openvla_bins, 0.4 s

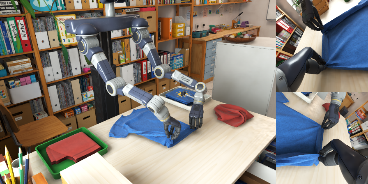R 170 234 1133, -4 94 35, 89 -12 43, 0, tips 16 40 125, 22 53 126, 5 53 126, -13 47 122, -28 49 109. L 327 208 1269, 2 93 36, 42 -33 84, 0, tips 15 -38 126, 22 -51 126, 5 -52 126, -13 -47 122, -28 -49 109. Base. Camera 717, -5 -92 -38

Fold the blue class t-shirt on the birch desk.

136 138 139 128 126 128 0 128 128 128 128 128 128 128 128 128 128 128 128 128 128 128 128 128 128 128 128 128 0 128 128 128 128 128 128 128 128 128 128 128 128 128 128 128 128 128 128
